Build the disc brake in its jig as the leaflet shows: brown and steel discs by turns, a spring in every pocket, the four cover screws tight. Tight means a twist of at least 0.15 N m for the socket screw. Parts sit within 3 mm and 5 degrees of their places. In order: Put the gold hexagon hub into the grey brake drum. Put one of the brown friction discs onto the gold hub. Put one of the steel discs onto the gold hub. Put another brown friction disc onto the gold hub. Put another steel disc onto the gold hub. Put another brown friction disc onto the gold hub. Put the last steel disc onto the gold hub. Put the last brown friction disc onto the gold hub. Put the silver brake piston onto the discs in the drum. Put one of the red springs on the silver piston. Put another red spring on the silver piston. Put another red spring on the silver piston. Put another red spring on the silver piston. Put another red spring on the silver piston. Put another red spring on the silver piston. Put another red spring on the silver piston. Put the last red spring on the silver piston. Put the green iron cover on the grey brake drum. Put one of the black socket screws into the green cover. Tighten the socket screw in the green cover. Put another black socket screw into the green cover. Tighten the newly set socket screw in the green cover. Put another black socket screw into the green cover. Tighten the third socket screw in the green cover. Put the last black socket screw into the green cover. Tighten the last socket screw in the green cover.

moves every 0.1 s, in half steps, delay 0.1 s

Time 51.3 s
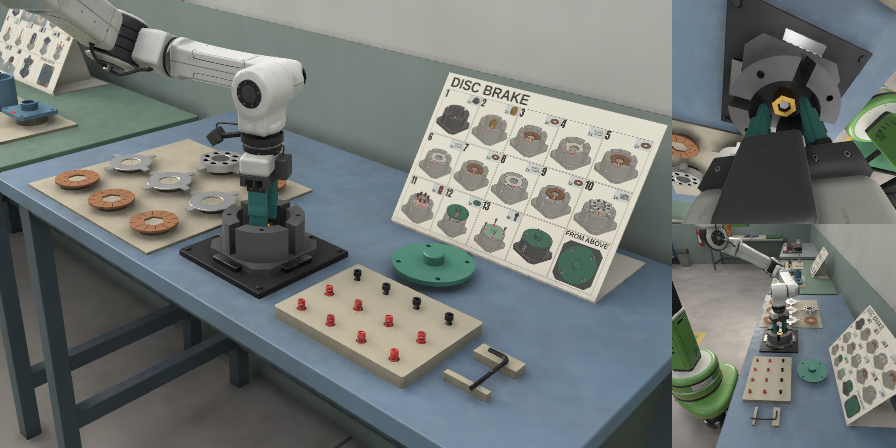C526 R476643553500600500476500403044e409578601

R498480500
R500488500
R500492500
hold
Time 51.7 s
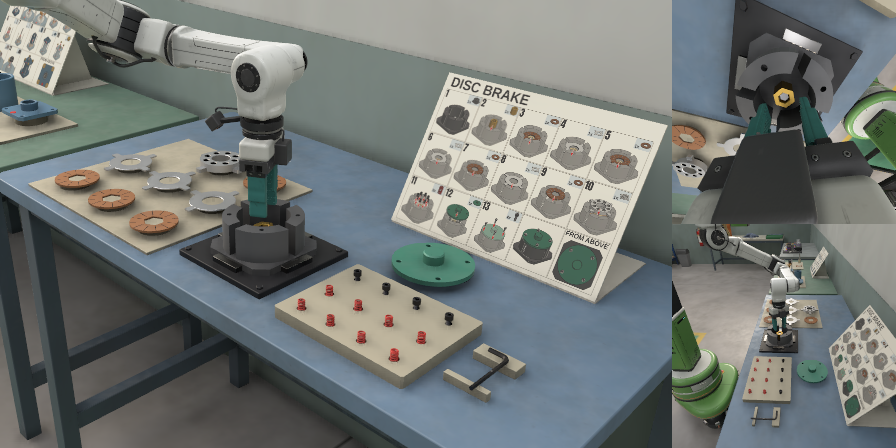C526 R476638553500600500476500403044e409575603

hold
hold
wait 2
R483492505500496500460
R463488514500490500460
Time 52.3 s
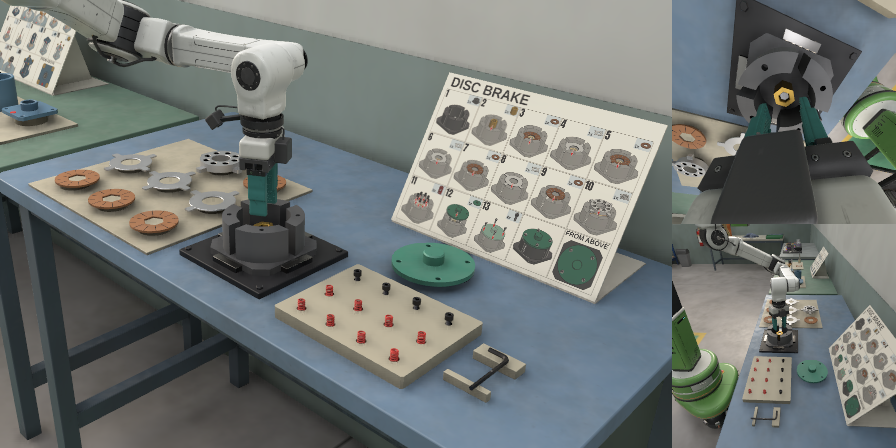C526 R476637553500600500477500403044e409575603

R436488527500482500460
R417492536500476500500
R403494542500472502500
R401496542500472502465e380484501
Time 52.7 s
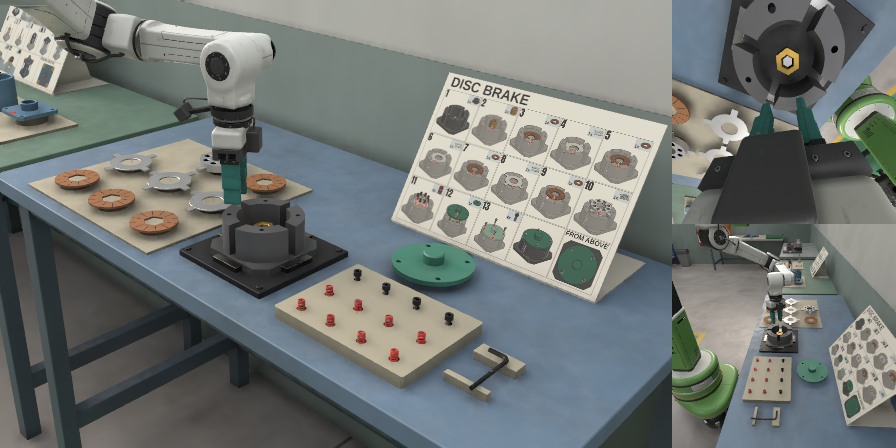C526 R461635559501600500491500400030e395575605

R401500542500472502500
R401506542500472502500
R403514542500472500500
R408526539502472500500
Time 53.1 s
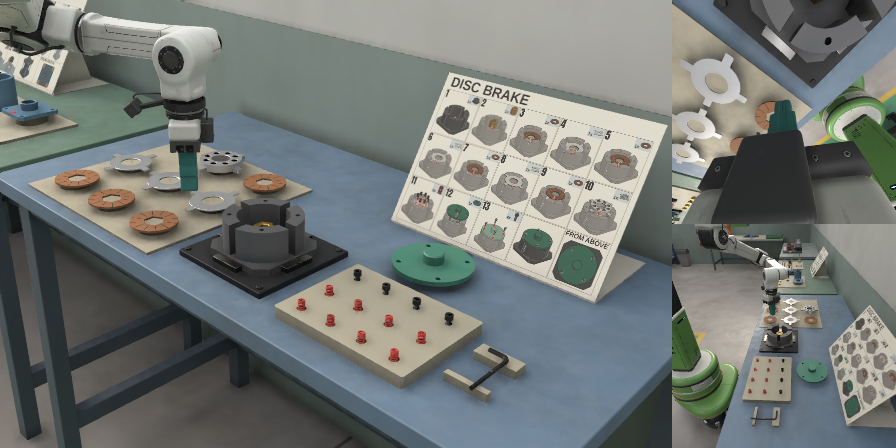C526 R440636568500600499512499401000e368571603

R421546533500478502500
R439560526500484502500
R465556516500490500500
R487540506
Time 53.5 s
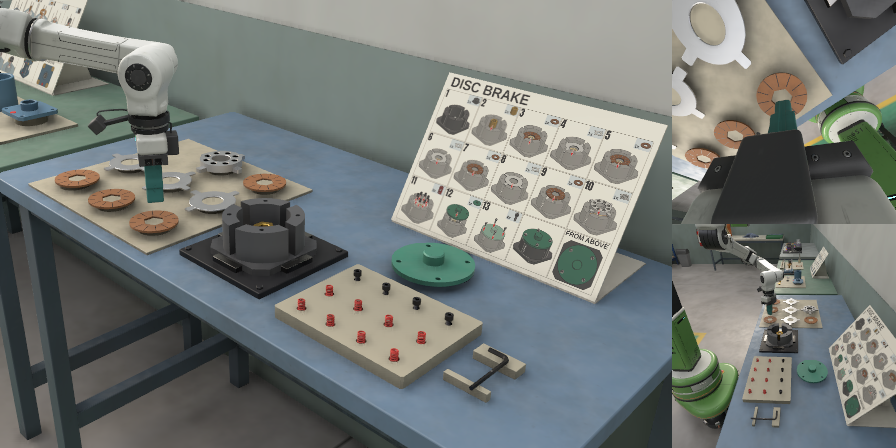C526 R425646575500600500527500404000e347570594

R500522500
R500510500
R500504500
hold
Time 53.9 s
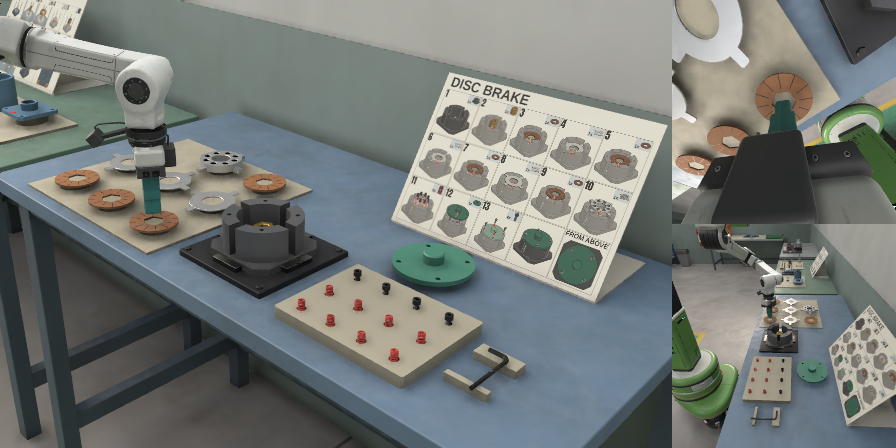C526 R424651575500600500527500404000e345572591

hold
hold
R500510500
R500522500
R500522500
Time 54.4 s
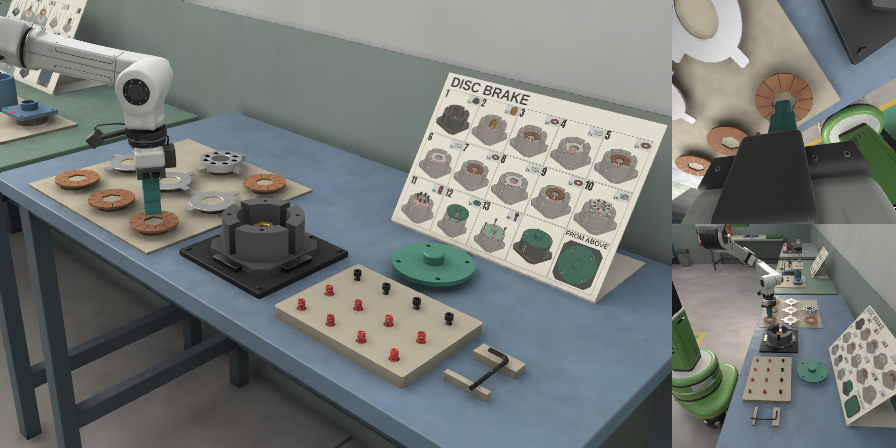C526 R424652575500600500527500404000e345572591

R500516500
R500510500
hold
hold
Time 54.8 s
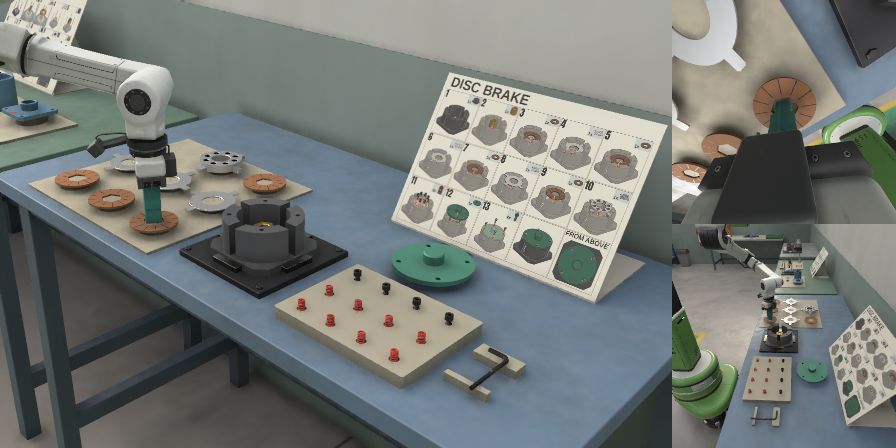C526 R424656575500600500527500404000e346574591

R500500500
hold
hold
R500500500500498500514
R500500500500498500508
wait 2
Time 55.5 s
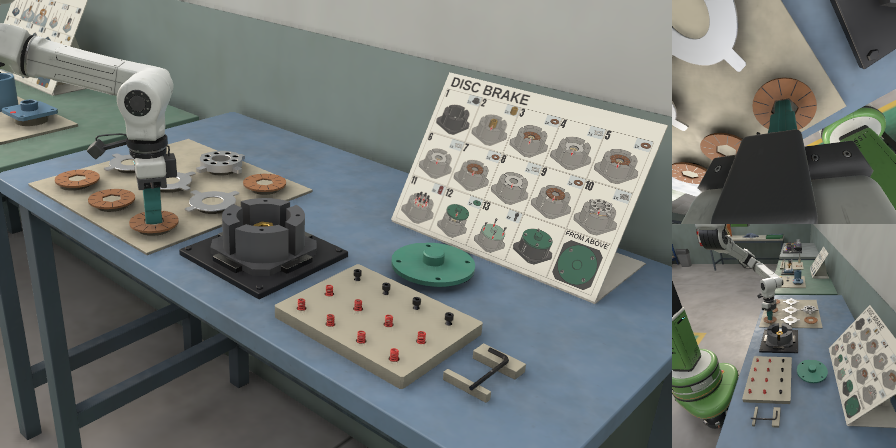C526 R424656575500600500528500404000e346574590

hold
hold
R500496498
R502476498
R507452497
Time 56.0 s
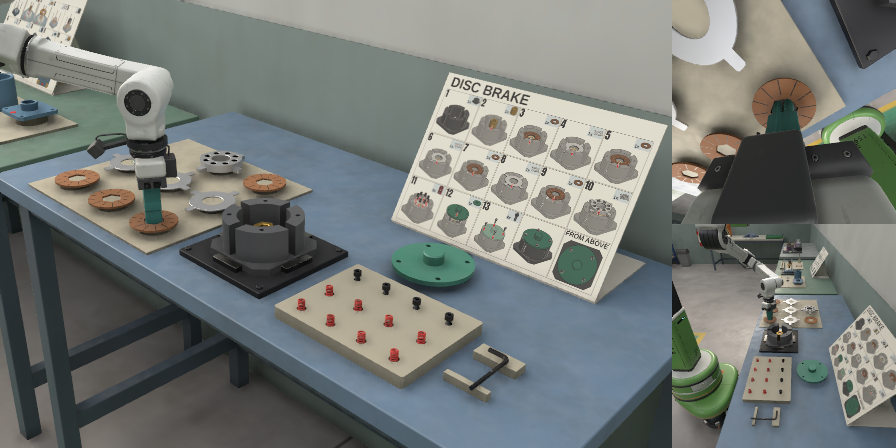C526 R424655575500600500528500404003e346574590

R522428490
R546416480
R570426470
R588448461e612520542
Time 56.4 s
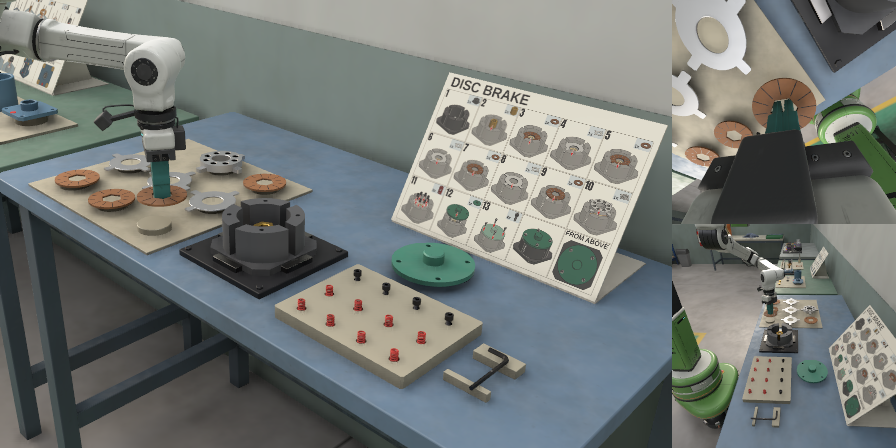C526 R431640572500600500528500404003e350571595

R601472455e630530533
R605486455500502500500
R606496454
R606500454
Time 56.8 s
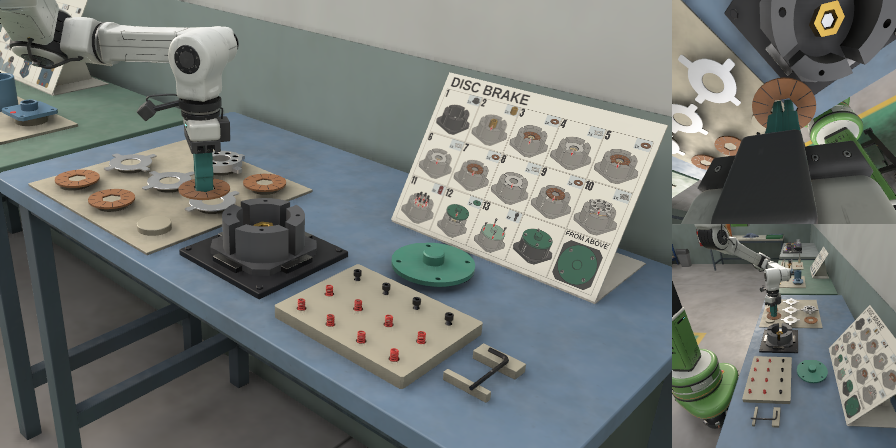C526 R452634563500600500527500404003e375577601

R603506455
R595510458
R566518471
R535524486
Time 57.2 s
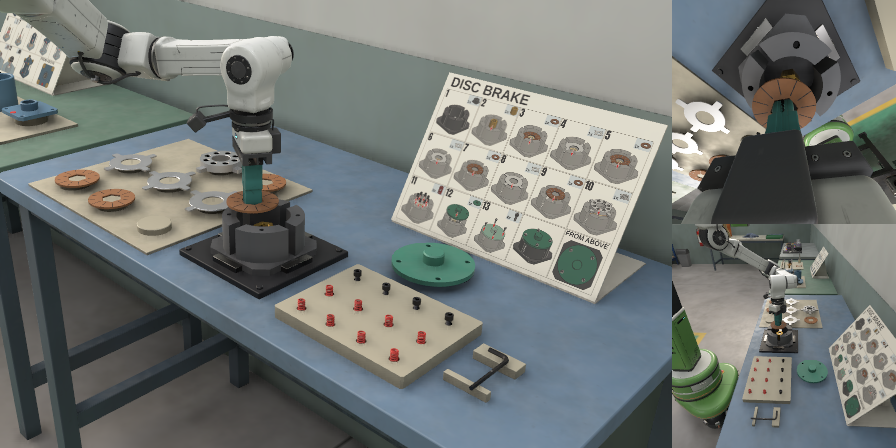C526 R473636554500600500527500404003e402583599

R513518496
hold
R500500500
hold
hold
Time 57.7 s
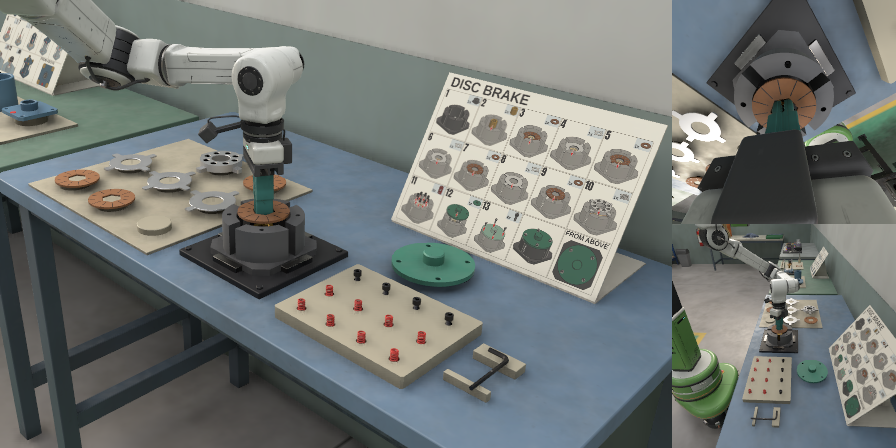C526 R476639553500600500527500404003e406585597

R500508500500498500500
R500518500e500502500
R498524500
R500524500
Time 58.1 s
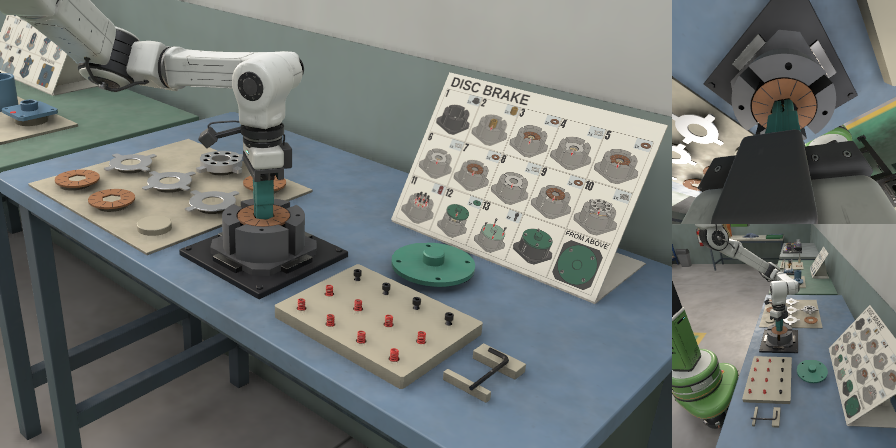C526 R476642553500600500528500404003e406586597

R500518500
R500512500
hold
hold
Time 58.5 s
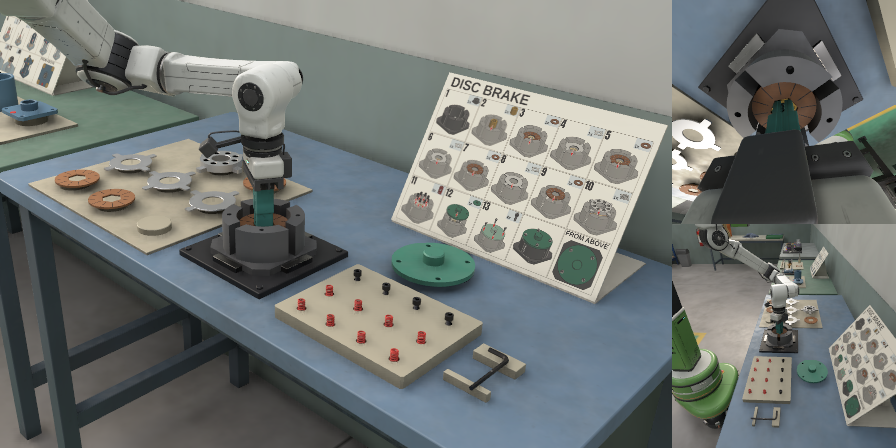C526 R476646553500600500528500404003e405587596

hold
hold
hold
hold
hold
R500498500500500500495
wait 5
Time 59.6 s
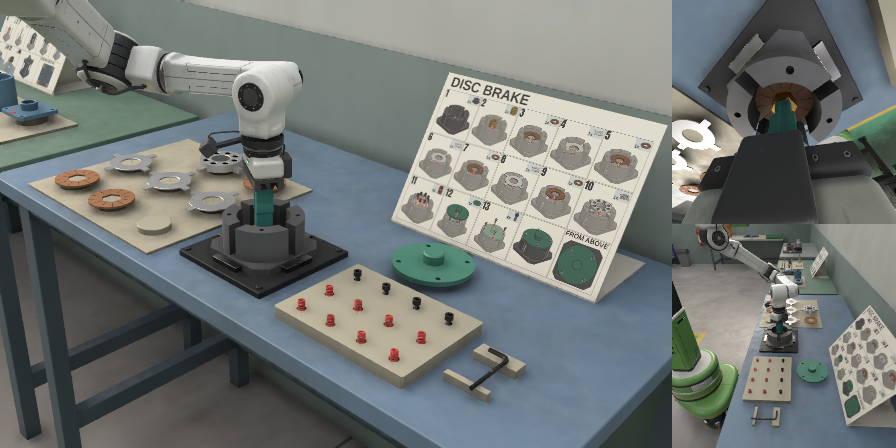C526 R476646553500600500528500404000e405587596

hold
hold
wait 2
R498476502
R494456509
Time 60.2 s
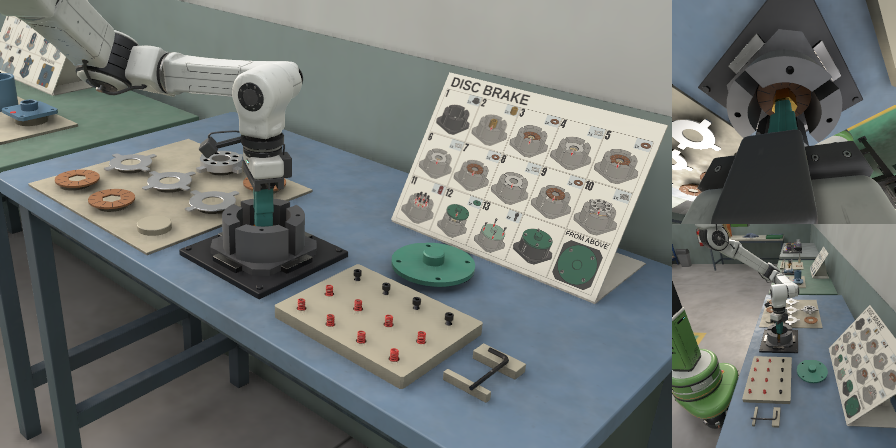C526 R476645553500600500528500404000e405587596

R477450539500506500500
R460456568500512500500
R446470588500514500500
R443484594500516500500e412452527
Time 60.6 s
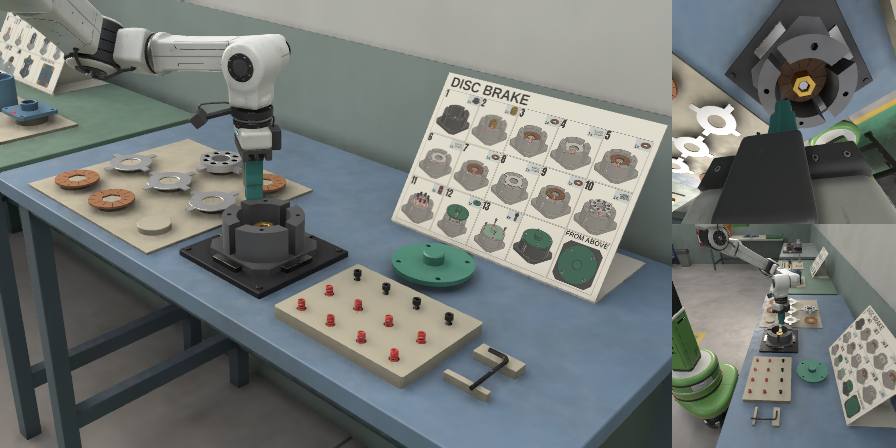C526 R470635563500600500523500403000e399581601

R441496595500516500500
R441502595500516502500
R443514596500516502500
R443526592500516500500
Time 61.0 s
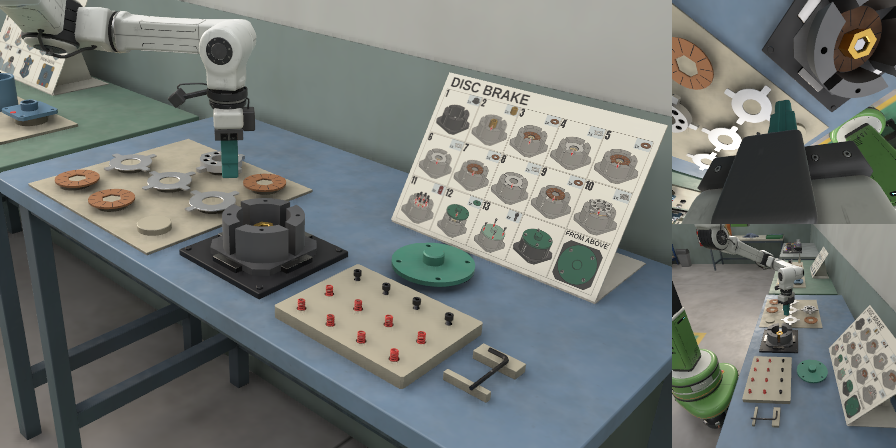C526 R457635583500600500511500401000e380573605

R452548579500512500500
R463564561502510500500
R480560533
R492544513
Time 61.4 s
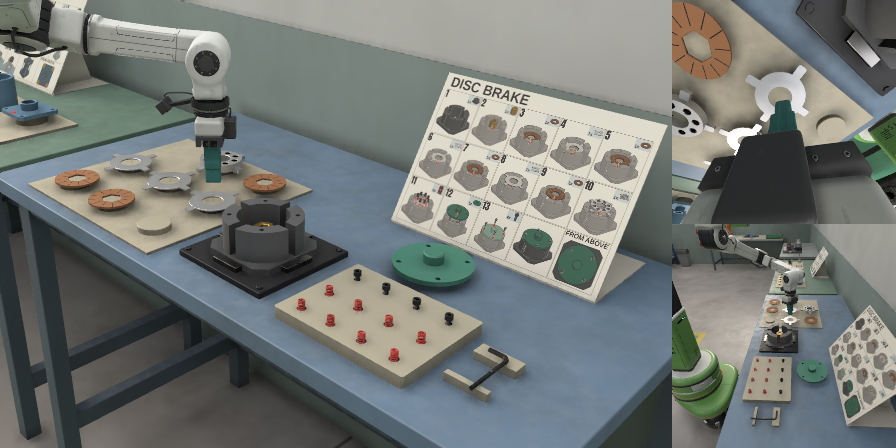C526 R448646598500600500502500400000e367572602

R498524502500500500500
R500512500
hold
hold
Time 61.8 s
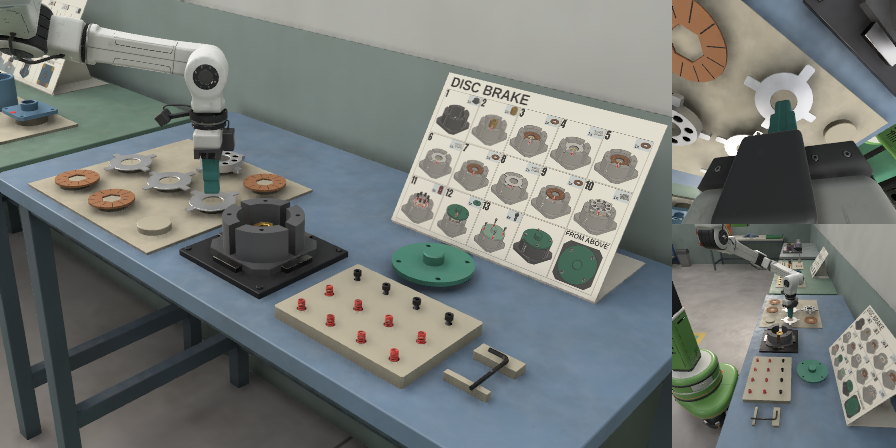C526 R448651599500600500502500400000e367574601

hold
R500512500e502498502
R500522500
R500522500
R500516500
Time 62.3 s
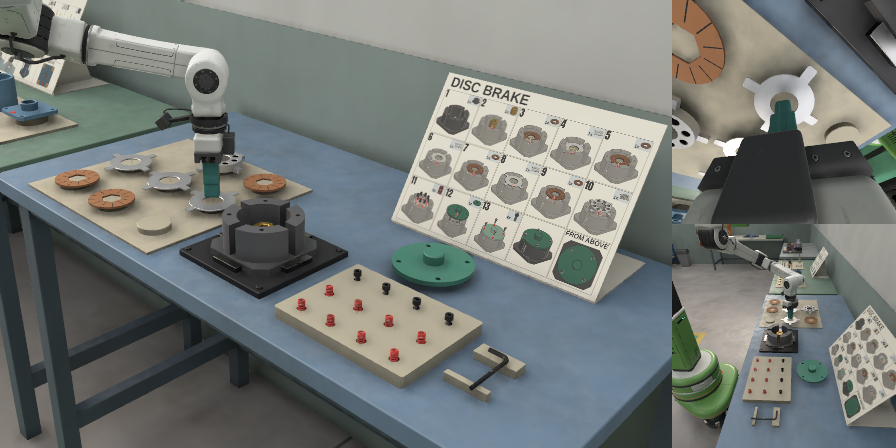C526 R448653599500600500502500400000e367574601

R498510500
hold
R500500500
hold
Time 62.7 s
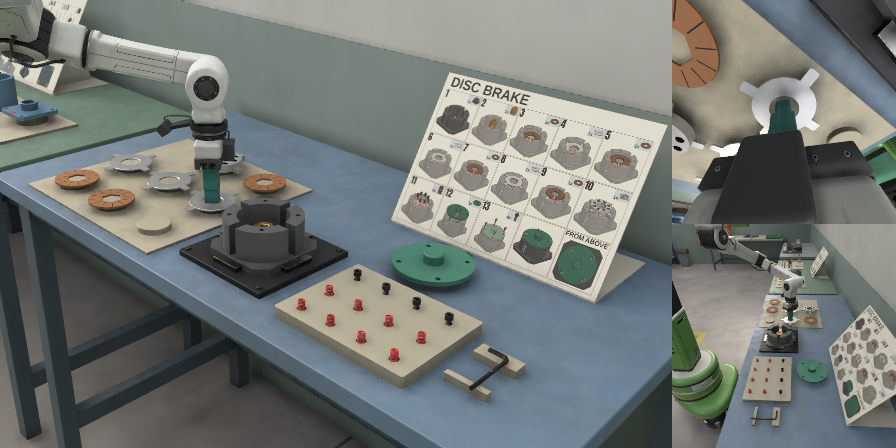C526 R448656599500600500502500400000e368576600

hold
hold
R500500500500500500516
hold
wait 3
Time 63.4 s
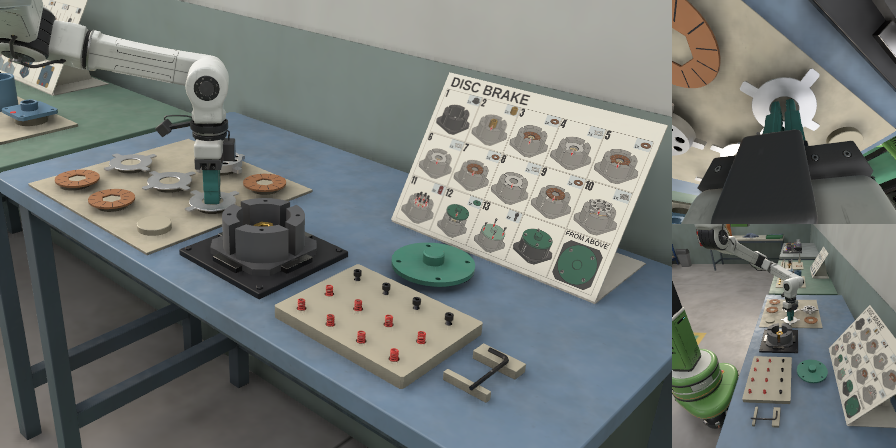C526 R448656599500600500502500400012e368576600

hold
R500488500
R500466498
R506440487
R517418471
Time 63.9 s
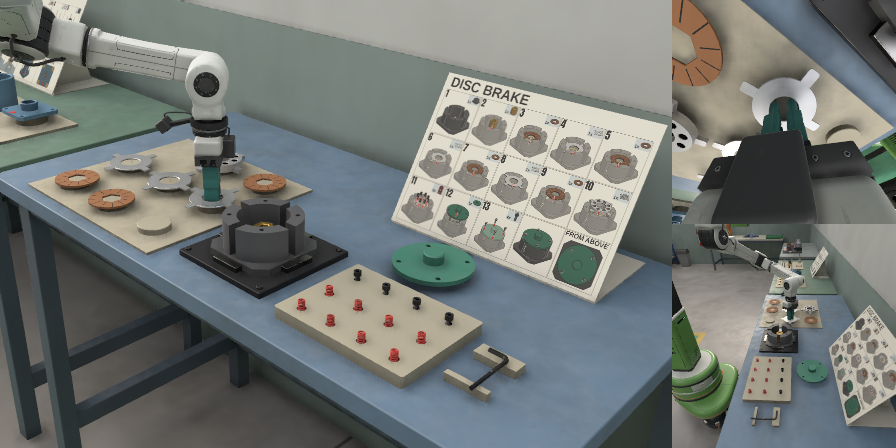C526 R448653599500600500502500400013e367574601

R531418449
R543434428
R554458414e571502514
R557478406e584512509
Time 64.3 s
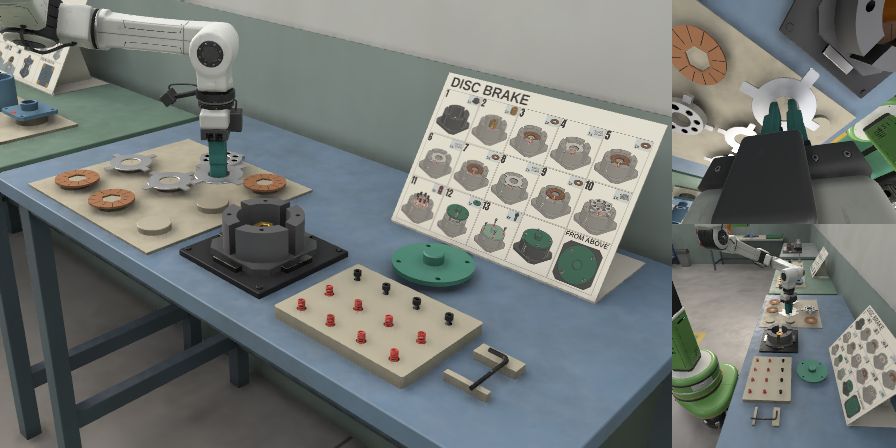C526 R454637589500600500502500400013e373571604

R558490402e589522499
R558498402e593528492
R557502404
R557508406
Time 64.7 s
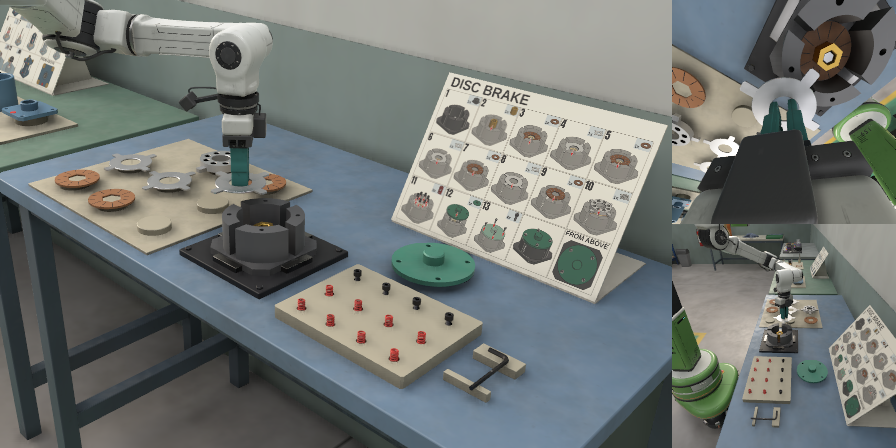C526 R466634569500600500502500400013e391575605

R546514425
R526522454
R511520482
R503512492
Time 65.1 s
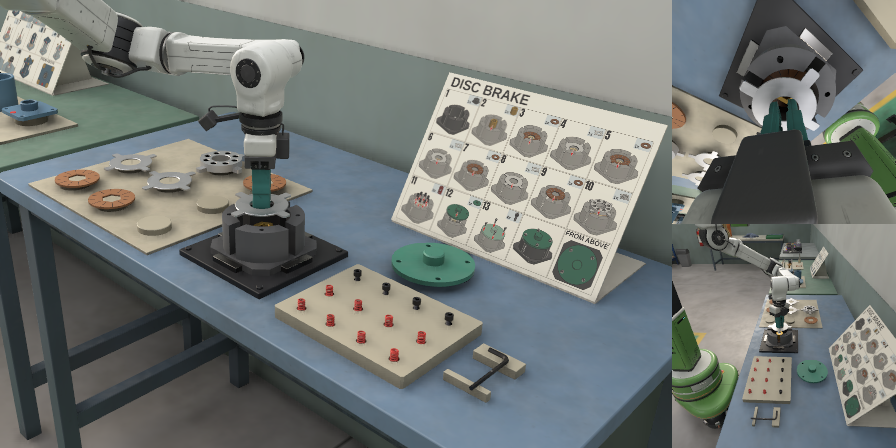C526 R475637554500600500502500400013e407580600

hold
R500500500
hold
hold
R500502500
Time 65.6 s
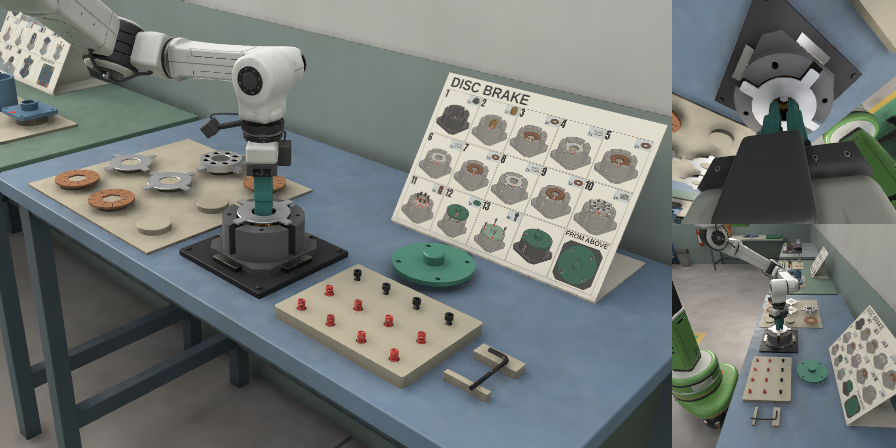C526 R476639553500600500502500400013e408582599

R500506500
R500508500
R500506500
R500504500
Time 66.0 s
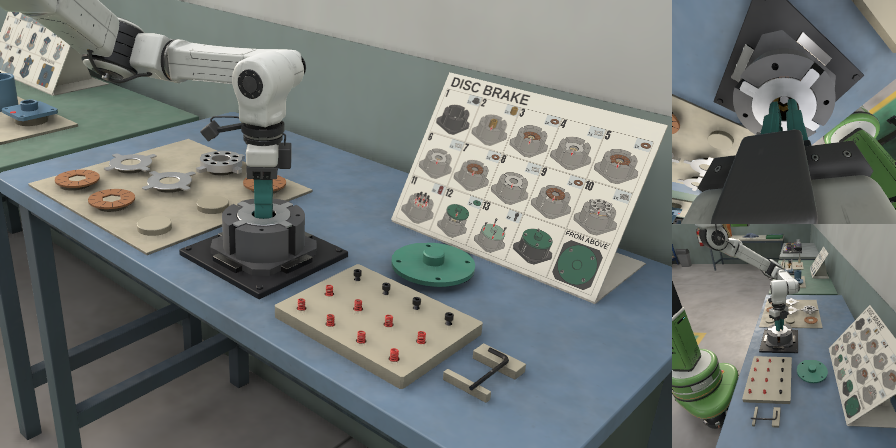C526 R476641553500600500502500400013e407582599

hold
hold
hold
R500510498
R498520498
